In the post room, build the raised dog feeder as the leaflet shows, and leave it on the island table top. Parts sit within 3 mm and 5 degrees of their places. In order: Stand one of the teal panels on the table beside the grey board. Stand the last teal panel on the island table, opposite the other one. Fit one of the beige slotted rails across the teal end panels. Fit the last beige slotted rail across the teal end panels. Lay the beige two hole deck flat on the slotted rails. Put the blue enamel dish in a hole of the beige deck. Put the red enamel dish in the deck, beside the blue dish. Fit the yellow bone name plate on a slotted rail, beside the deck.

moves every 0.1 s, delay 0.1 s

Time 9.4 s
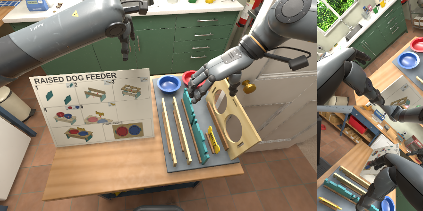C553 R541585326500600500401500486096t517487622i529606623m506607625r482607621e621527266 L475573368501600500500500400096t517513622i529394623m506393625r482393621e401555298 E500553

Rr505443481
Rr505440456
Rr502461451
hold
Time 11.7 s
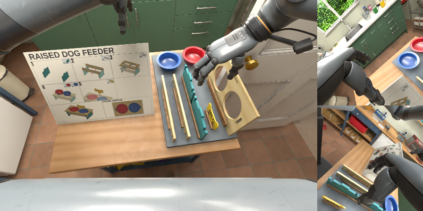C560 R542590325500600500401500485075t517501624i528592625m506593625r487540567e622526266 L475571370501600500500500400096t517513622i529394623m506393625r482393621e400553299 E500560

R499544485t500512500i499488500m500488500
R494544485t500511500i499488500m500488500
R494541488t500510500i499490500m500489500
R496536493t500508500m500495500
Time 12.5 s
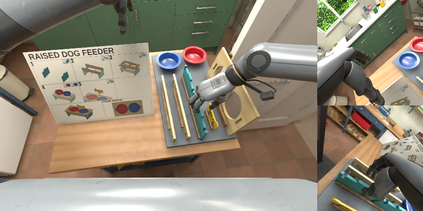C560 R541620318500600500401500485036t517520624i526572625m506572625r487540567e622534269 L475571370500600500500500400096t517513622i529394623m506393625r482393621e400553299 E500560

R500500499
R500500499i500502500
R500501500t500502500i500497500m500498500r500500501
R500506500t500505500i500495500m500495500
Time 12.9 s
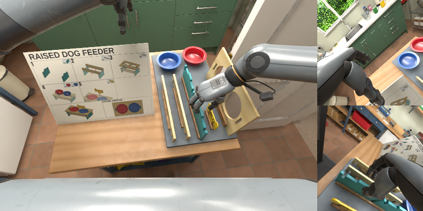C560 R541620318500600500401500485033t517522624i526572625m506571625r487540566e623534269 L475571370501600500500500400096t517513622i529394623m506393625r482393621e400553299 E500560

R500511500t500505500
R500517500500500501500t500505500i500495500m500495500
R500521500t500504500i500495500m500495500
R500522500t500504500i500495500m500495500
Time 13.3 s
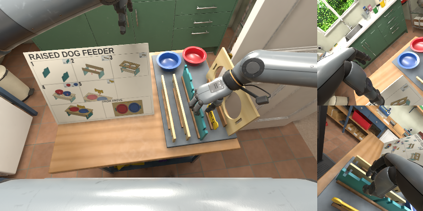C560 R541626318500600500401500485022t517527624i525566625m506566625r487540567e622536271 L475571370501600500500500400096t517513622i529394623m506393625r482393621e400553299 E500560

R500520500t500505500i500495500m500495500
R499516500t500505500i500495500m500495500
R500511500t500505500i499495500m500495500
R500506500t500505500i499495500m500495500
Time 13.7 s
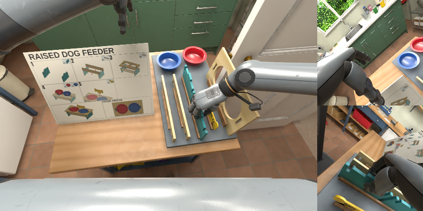C560 R541634318500600500401499485010t517533624i525559625m506559625r487540567e622541273 L475571370501600500500500400096t517513622i529394623m506393625r482393621e400553299 E500560

Rt500505500i499494500m500495500
R500500500t500502499i500499499m500499499
Rt502519492i499491496m500492495r500500498
Rt505536481i499483491m500484490r500500497
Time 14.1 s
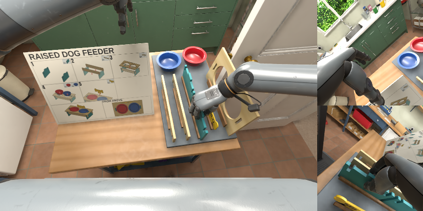C560 R541635318500600500401500485006t517534624i524557625m506557625r487540567e621541274 L475571370501600500500500400096t517513622i529394623m506393625r482393621e400553299 E500560

Rt507545472i498476488m500478487
Rt507543474r500500497
Ri498476488m500478487r500500497
Rr500500497
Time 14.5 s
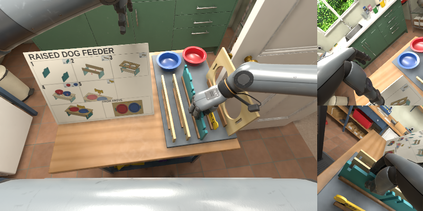C560 R541635318499600500401499485002t516538623i524556624m506556624r487540563e621542274 L475571370501600500500500400096t517513622i529394623m506393625r482393621e400553299 E500560

Rr500500497
Rt509542474r500497497
hold
Rr500498499
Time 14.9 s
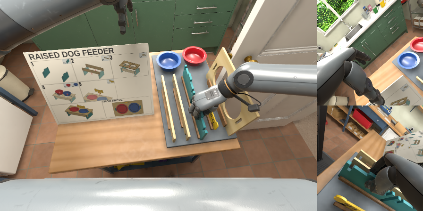C560 R541635318499600500401499485002t517538623i524556624m506556624r487539560e621542274 L475571370501600500500500400096t517513622i529394623m506393625r482393621e400553299 E500560

hold
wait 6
R500491500 L491500499500498500500
R500483500 L481500498500496500500
R500480499501497500500 L469499496500495500500
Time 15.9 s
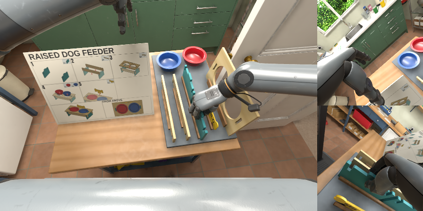C560 R541633318499600500401499485002t517538623i524556624m506556624r487537559e621541273 L473571370500600500501500400096t517513622i529394623m506393625r482393621e399553298 E500560

R500480499500493500500 L461499495500493500500
R499479499500488499500e497492504 L456500495500492500500
R499478499500484500500e495493508 L455500495500491500500
R499478498500481500500 L455500495500491500500
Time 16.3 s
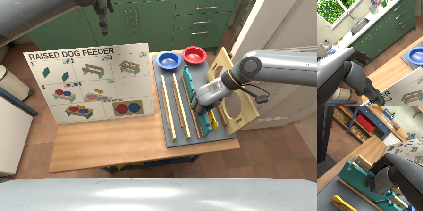C560 R541624318500600501403500475002t517538623i524556624m506556624r487537559e622537273 L458571368501600500511500401096t517513622i529394623m506393625r482393621e391552290 E500560

R499477498500480500500 L455500494500491500500
R499476496500481500500 L455500492499491501500
R498475495499481500500 L456500491499491501500
R497475494499480500500 L456500489500491500500e485482467
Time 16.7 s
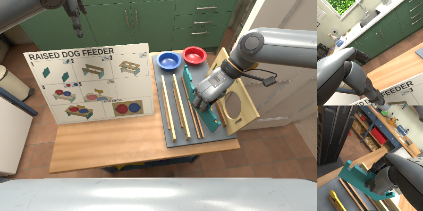C560 R540615317500600501414500449002t517538623i524556624m506556624r487537559e620536275 L438571366501600500525500403096t517513622i529394623m506393625r482393621e382549277 E500560

R497474493500481499500e494494509 L456500488500490500500
R496472491500481499500e494491508 L456500486500490501500
R495471488500481500500e493490508 L457501485500490501500
R494470485499481500500 L458502483500490500500
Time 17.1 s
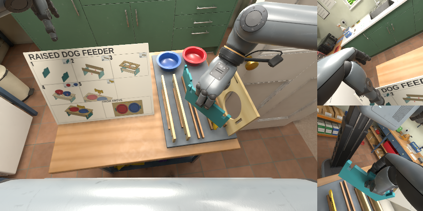C560 R539603314500600500433500426002t517538623i524556624m506556624r487537559e618533279 L419571361501600500539500408096t517513622i529394623m506393625r482393621e377540263 E500560

R493467482500481500500 L459501482500490500500
R491464476500481500500 L460502480500490500500
R488462470500482499500 L460502479500490500500
R485463465499483499500 L460502478499490501500
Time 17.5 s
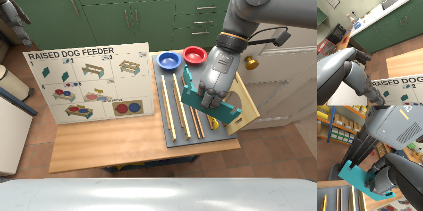C560 R536588306500600501456500410002t517538623i524556625m506556624r487537559e615528281 L401572353501600500552500415096t517513622i529394623m506393625r482393621e377524246 E500560

R482467463499484500500e490485508 L461502477499489501500
R477477469499485500500e484487516 L462502477500489500500
R473489478499485500500 L465502478500490500500
R469505490499484500500 L474502483500493500500
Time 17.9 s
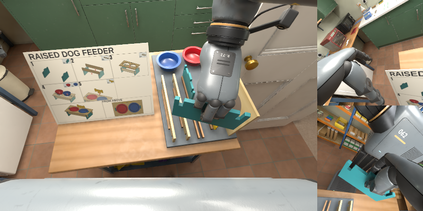C560 R528575291501600501480501402002t517538623i524556625m506556624r487537559e610522286 L384573343501600500565500424096t517513622i529394623m506393625r482393621e385508235 E500560

R466519502500484500500 L483502490500495500500
R466532512500486501500e459516539 L491502496
R468539518499487501500e459520534
R472542520500486501500e461522528
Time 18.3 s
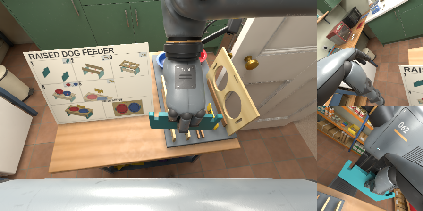C560 R514582290501600500503500400002t517538623i524556625m506556624r487537559e595526302 L375574338501600500571500429096t517513622i529394623m506393625r482393621e389504230 E500560

R475542519501484501500
R480537516501482501500
R484532513500481501500
R488527511501481501500
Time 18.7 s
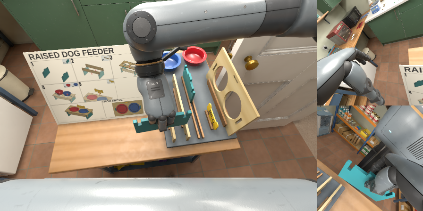C560 R503599298501600500527500404002t517538623i524556625m506556624r487537559e578537312 L375574338501600500571500429096t517513622i529394623m506393625r482393621e389504230 E500560

R491524509501481501500e474511507
R493521507501481500500e476507505
R493519506501481500500
R494518505500481501500
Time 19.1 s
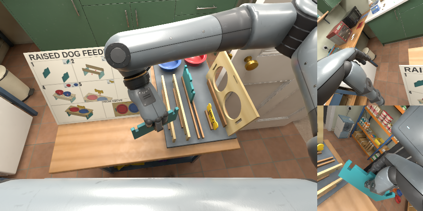C560 R498610302501600500554500416002t517538623i524556625m506556624r487537559e566543315 L375574338501600500571500429096t517513622i529394623m506393625r482393621e389504230 E500560

R495517504500481501500
R496516503500481500500e482501502
R496515503501481500500e479491501
R497514503501481500500e483492500
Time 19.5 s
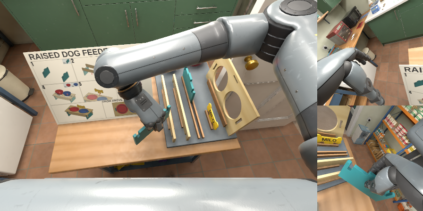C560 R496618303501600500576499434002t517538623i524556625m506556624r487537559e558546316 L375574338501600500571500429096t517513622i529394623m506393625r482393621e389504230 E500560

R497514502500481500500e485500500
R498513501500481500500e488504501
R499513501500481501500e491504500
R499512502500481501500e492502500
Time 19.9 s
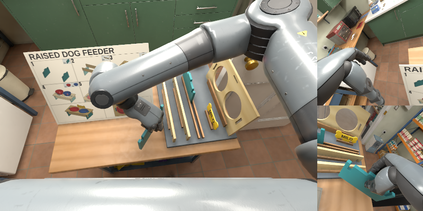C560 R494624305501600500591499459002t517538623i524556625m506556624r487537559e551545316 L375574338501600500571500429096t517513622i529394623m506393625r482393621e389504230 E500560

R499512501500480500500
R499511500501480500500
R499511500500481500500
R500509500500484500500
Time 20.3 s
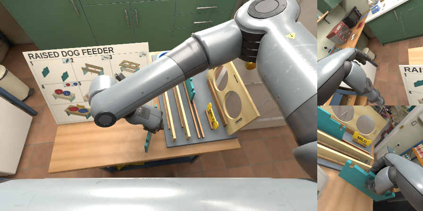C560 R494629305501600500599500488002t517538623i524556625m506556624r487537559e547545316 L375573338501600500571500429096t517513622i529394623m506393625r482393621e389504230 E500560

R500508500500486500500
R500506500500489501500
R500504500500492501500
R500502500500496500500
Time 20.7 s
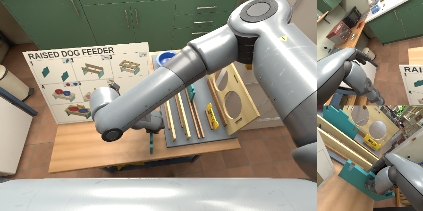C560 R494632305500600500600500509002t517538623i524556625m506556624r487537559e546546316 L375573338501600500571500429096t517513622i529394623m506393625r482393621e389504230 E500560

hold
hold
hold
R500504500501499499500e493495499
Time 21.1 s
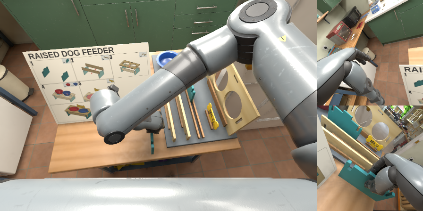C560 R494633305501600500599499513002t517538623i524556625m506556624r487537559e546546316 L375573338501600500571500429096t517513622i529394623m506393625r482393621e389504230 E500560

R499509500502497498500e487495498
R498511500502497497500e483497497
R498511500501498497500e485498497
R499508500e491500498
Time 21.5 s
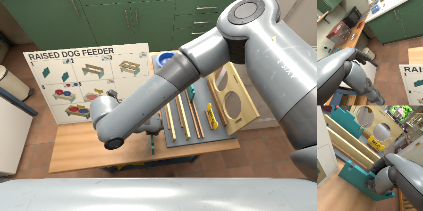C560 R493637305504600503599496516002t517538623i524556625m506556624r487537559e541545315 L375574338501600500571500429096t517513622i529394623m506393625r482393621e389504231 E500560

R500506500
hold
hold
hold
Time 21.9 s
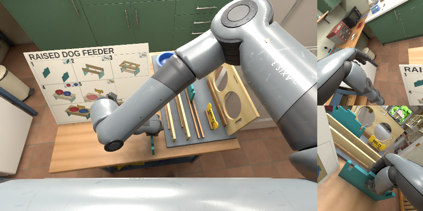C560 R493639306505600503598495517002t517538623i524556625m506556624r487537559e538546315 L375574338501600500571500429096t517513622i529394623m506393625r482393621e389504231 E500560

hold
Rt504523490i499487495m500488494
Rt501500500i500499500m500499500
Rt500499500i500501500m500501500
Rt500499500i500502500m500502500
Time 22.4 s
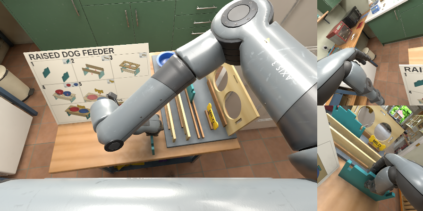C560 R493639306505600503598495517003t517537623i524557625m506556624r487537559e538546315 L375574338501600500571500429096t517513622i529394623m506393625r482393621e389504231 E500560

Rt500499500i500502500m500502500
Rt500498500i500503500m500502500
Rt500492500i501508500m500509500r500501503
Rm500508500r500501504
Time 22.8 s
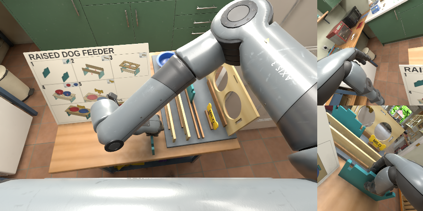C560 R493640305505600503598495517009t517534623i525560625m506559624r487537559e538546314 L375574338501600500571500429096t517513622i529394623m506393625r482393621e389504230 E500560

Rr500501505
Rr500502504
Rr500502504
hold
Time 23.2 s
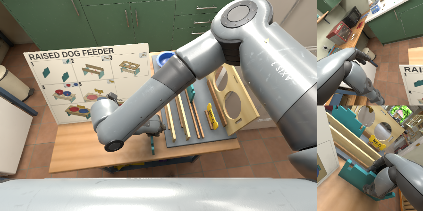C560 R493640305505600503598495517023t517527623i525567625m506567625r487539564e538546314 L375574338501600500571500429096t517513622i529394623m506393625r482393621e389504230 E500560

hold
hold
hold
hold
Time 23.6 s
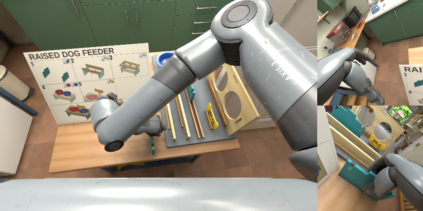C560 R493640305505600503598495517024t517527623i525567625m506567625r487540567e538546314 L375574338501600500571500429096t517513622i529394623m506393625r482393621e389504230 E500560

hold
hold
hold
hold
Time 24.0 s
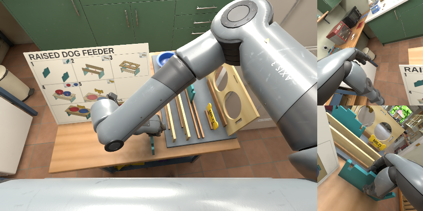C560 R493640305505600503598495517024t517527623i525567625m506567625r487540567e538546314 L375574338501600500571500429096t517513622i529394623m506393625r482393621e389504230 E500560

hold
hold
R500492500t500498501i500501500m500501500
R500483500t500495501i501505500m500505500
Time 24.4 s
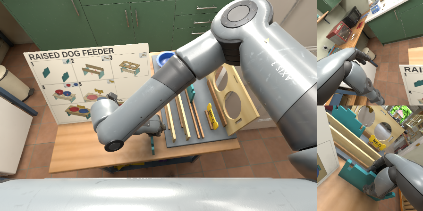C560 R493640305505600503598495517024t517527623i525567625m506567625r487540567e538546314 L375574338501600500571500429096t517513622i529394623m506393625r482393621e389504230 E500560

R500474500500499500500m500505500
R500470500500500500500
R501478500500505500500
R501490501500511499500
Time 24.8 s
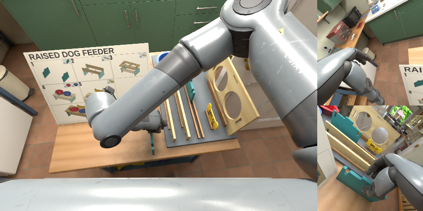C560 R493630305504600503598495517033t517522624i526572625m506572625r487540567e541540315 L375574338501600500571500429096t517513622i529394623m506393625r482393621e389504230 E500560

R500496501500515499500
R499497501500518500500
R500496501500519500500
R501496501500519500500e505501501
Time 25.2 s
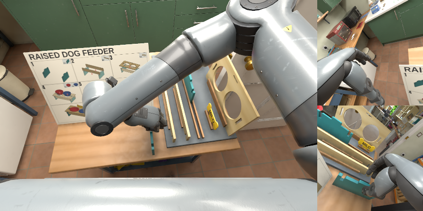C560 R493626305505600502600495496033t517522624i526572625m506572625r487540567e543541315 L375574338501600500571500429096t517513622i529394623m506393625r482393621e389504230 E500560

R501496501500518500500e505500501
R501496501500518500500e506500501 Le500502500
R501497502499519500500e506502501
R501496502499519500500
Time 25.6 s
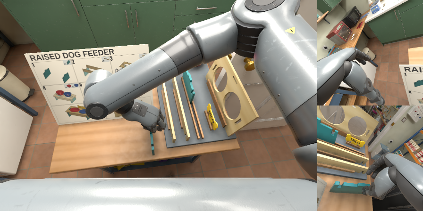C560 R493625306505600500595495468033t517522624i526572625m506572625r487540567e545541316 L375575338501600500571500429096t517513622i529394623m506393625r482393621e389504231 E500560

R501496503500518500500
R502497502500518500500
R502497503500519500500
R502497503500519500500e510499501
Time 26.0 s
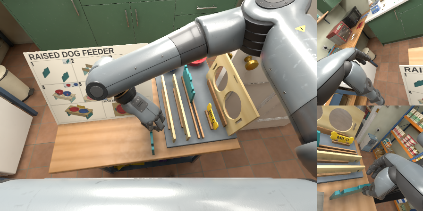C560 R494623307505600499582495443033t517522624i526572625m506572625r487540567e549542316 L375574338501600500571500429096t517513622i529394623m506393625r482393621e389504230 E500560

R502497503500518500500 Le500501500
R503498504500518500500
R504498505500518500500e514500500
R503497505500519501500e513496500
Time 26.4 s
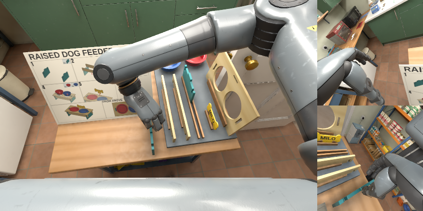C560 R495622308504600498563496423033t517522624i526572625m506572625r487540567e555542316 L375574338501600500571500429096t517513622i529394623m506393625r482393621e389504230 E500560

R504498505500519500500
R504499506500518500500
R505499508500518500500
R505499509500519500500
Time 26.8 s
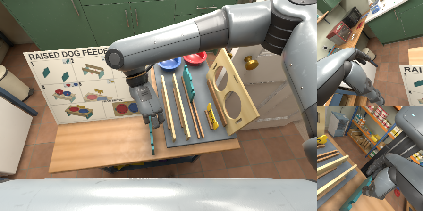C560 R496621311503600497539496408033t517522624i526572625m506572625r487540567e561541316 L375574338501600500571500429096t517513622i529394623m506393625r482393621e389504230 E500560

R506500510500519500500e518498497
R507501511500518500500e516497497
R509502513500518500500e518498496
R510503515500518501500
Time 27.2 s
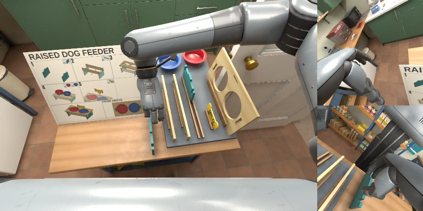C560 R499621315502600497512496401033t517522624i526572625m506572625r487540567e568540315 L375574338501600500571500429096t517513622i529394623m506393625r482393621e389504230 E500560

R512504518500519500500
R514504521500519500500
R515503523501518500500
R515501523501518500500e517498494
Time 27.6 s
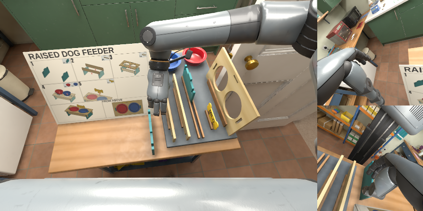C560 R504622323500600496484496401033t517522624i526572625m506572625r487540567e576541313 L375574338501600500571500429096t517513622i529394623m506393625r482393621e389504230 E500560

R515499523501518500500e516497494
R516497523500519500500e516495493
R516494522500519500500
R516491522501518500500
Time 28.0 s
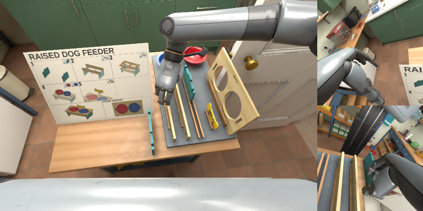C560 R511622333499600497457497410033t517522624i526572625m506572625r487540567e583541311 L375574338501600500571500429096t517513622i529394623m506393625r482393621e389504230 E500560

R516489521500518500500
R517487521500519499500
R517484522501519499500
R517482522501518500500e513489491
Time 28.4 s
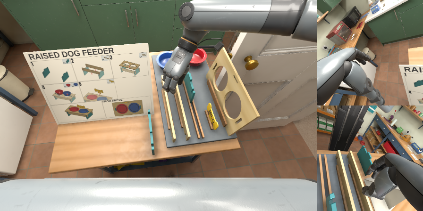C560 R518618342499600498434498425033t517522624i526572625m506572625r487540567e590538307 L375574338501600500571500429096t517513622i529394623m506393625r482393621e389504230 E500560

R518482521500518500500e512487490
R518482520500518500500
R517485520500519499500
R516491519500519499500
